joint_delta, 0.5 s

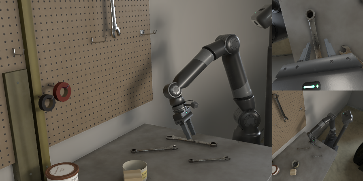R joints -25 12 31 112 15 70 54, 252 381 40, -39 3 -92, 8 100 0, 47. Camera -158 1784 619, 42 -87 -24, -90 -43 -5

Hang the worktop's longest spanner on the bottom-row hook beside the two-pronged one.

R503499497515507483499500
